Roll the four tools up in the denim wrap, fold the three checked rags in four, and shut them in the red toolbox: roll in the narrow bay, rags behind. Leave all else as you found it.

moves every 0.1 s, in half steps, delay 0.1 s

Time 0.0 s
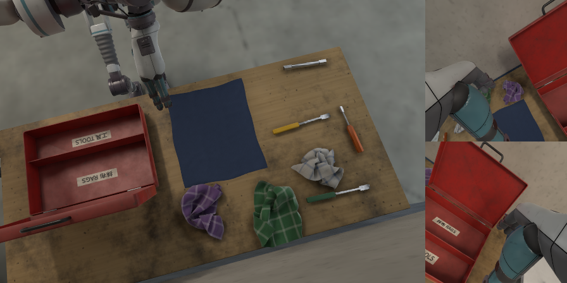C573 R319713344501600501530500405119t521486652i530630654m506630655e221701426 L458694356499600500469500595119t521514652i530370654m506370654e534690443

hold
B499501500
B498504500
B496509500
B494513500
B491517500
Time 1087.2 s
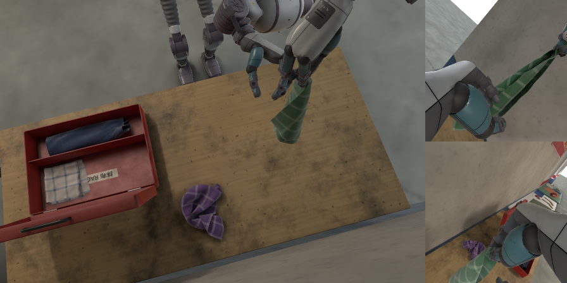C573 R547649335503599484421493439000t522552654i530565656m506560653e493644435 L534699349492522403400500508030t522467653i530417654m506417654e596731463

hold
hold
hold
hold
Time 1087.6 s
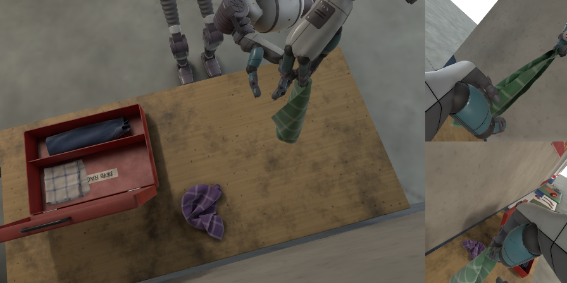C573 R547649335503599484421493439000t522552654i530565656m506560653e493644435 L534699349492522403400500508030t522467653i530417654m506417654e596731463

L504494501500502500500t500497500i500503500m500503500
L509486504500506500500i500501500m500501500
L519474508500512500500t501489498i500506499m500503499e532482524
Re500500500 L525462510500518500500t500499500i500501500m500501500e543476537
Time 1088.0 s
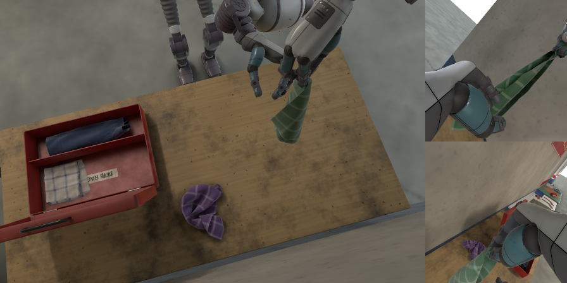C573 R546649335503599484421493439000t522552654i530565656m506560653e492644435 L535697349489522403401500511026t522465653i530418654m506419654e599730465

L534450511500524500500t500496499i500503500m500502500e550472547
L535446512500526500500t499504501i500499501m500500501e554472552
Re502500501 L538442509500528500500e553468554
L532440503500528500500e548466550
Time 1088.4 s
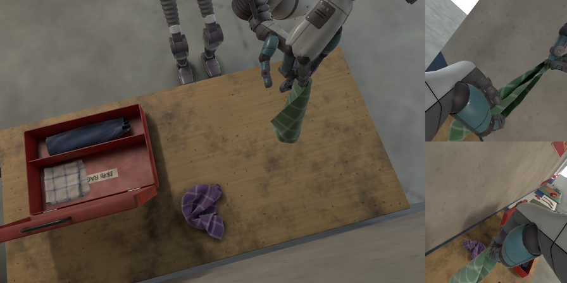C573 R547649335503599484421493440000t522552654i530565656m506560653e492644435 L541688351476522405403500524020t522461653i530421654m506420654e607725472

Re503502502 L531440494500528500500e539464542
L528442488500528500500e532466534
Re503500502 L524446483500526500500e523468526
L521452483500522500500
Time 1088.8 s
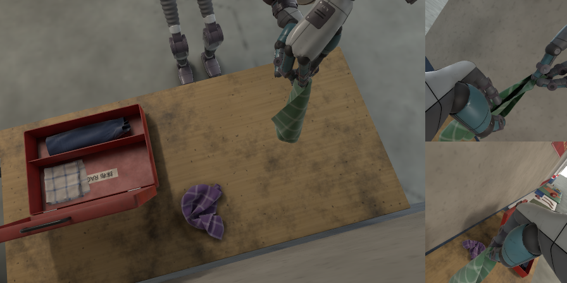C573 R547649335503599484421493439000t522552654i530565656m506560653e492644435 L546676351458523412410500543024t521464653i530420655m506420655e615718481

L514464487500516500500
L510478492500510500500
hold
L501496498
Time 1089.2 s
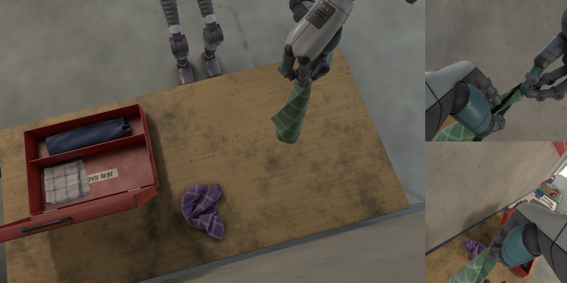C573 R547649335503599484421493440000t522552654i530565656m506560653e493644435 L548669348448523418415500553024t521464653i530420655m506420655e617714483

hold
hold
hold
hold
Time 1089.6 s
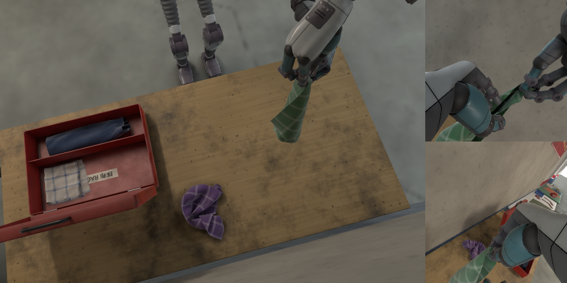C573 R546649335503599484421493440000t522552654i530565656m506560653e493644435 L549668348448523418416500554024t521464653i530420655m506420655e617714483

hold
L499500497
L496502495
L490502490
L486502485
L483502483
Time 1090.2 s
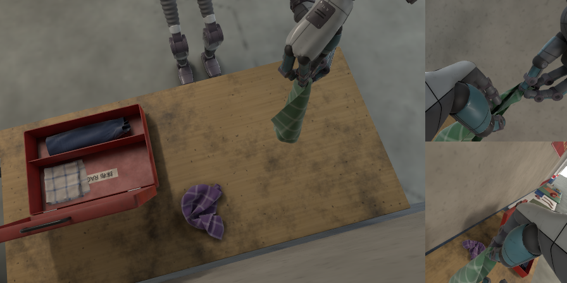C573 R547649335503599484421493440000t522552654i530565656m506560653e493644435 L548669347448523418416500554024t521464653i530420655m506420655e616714482

L481504482
L481506482e488500479
Re500500500 L483508483e490502483
L483514486499500502500e490506486
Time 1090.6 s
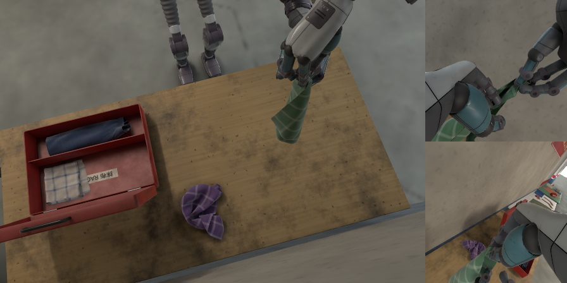C573 R547649335503599484421493440000t522552654i530565656m506560653e492644435 L544669343448523418416500554024t521464653i530420655m506420655e614715478

Re503500502 L485520490
L488524492
L489524495
L492528497
